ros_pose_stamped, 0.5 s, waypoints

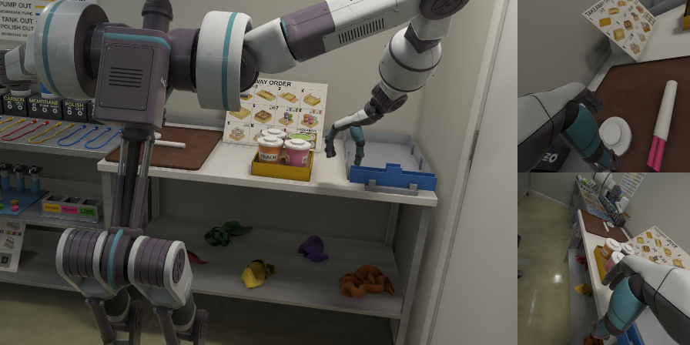R 446 -518 943, -1 0 -100, 58 81 0, 82, tips 21 7 153, 30 109 155, 6 109 155. L 866 281 869, 2 0 -100, -76 64 -2, 99, tips 21 2 153, 30 -118 154, 6 -118 155. Base. Camera -1121 -403 1452, 93 10 -35, 13 -99 6
right_pose: {position: {x: 0.4465, y: -0.5175, z: 0.9425}, orientation: {x: -0.304, y: -0.953, z: 0.001, w: 0.004}}
right_gripper: {position: 0.0822}
right_thumb: {thumb_x: 0.0209, thumb_y: 0.0065, thumb_z: 0.1530}
right_index: {index_x: 0.0296, index_y: 0.1093, index_z: 0.1548}
right_middle: {middle_x: 0.0056, middle_y: 0.1090, middle_z: 0.1546}
left_pose: {position: {x: 0.8658, y: 0.2810, z: 0.8686}, orientation: {x: -0.421, y: 0.907, z: -0.005, w: 0.008}}
left_gripper: {position: 0.0994}
left_thumb: {thumb_x: 0.0214, thumb_y: 0.0020, thumb_z: 0.1531}
left_index: {index_x: 0.0302, index_y: -0.1176, index_z: 0.1543}
left_middle: {middle_x: 0.0063, middle_y: -0.1178, middle_z: 0.1545}
base: {forward: 0.0000, left: 0.0000, turn_left: 0.000}

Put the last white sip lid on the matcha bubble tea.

right_pose: {position: {x: 0.4464, y: -0.5175, z: 0.9421}, orientation: {x: -0.304, y: -0.953, z: 0.001, w: 0.004}}
right_gripper: {position: 0.0824}
right_thumb: {thumb_x: 0.0210, thumb_y: 0.0063, thumb_z: 0.1530}
right_index: {index_x: 0.0296, index_y: 0.1089, index_z: 0.1548}
right_middle: {middle_x: 0.0057, middle_y: 0.1086, middle_z: 0.1546}
left_pose: {position: {x: 0.8648, y: 0.2769, z: 0.8196}, orientation: {x: -0.421, y: 0.907, z: -0.004, w: 0.008}}
left_thumb: {thumb_x: 0.0214, thumb_y: 0.0019, thumb_z: 0.1532}
base: {forward: 0.0000, left: 0.0001, turn_left: 0.000}
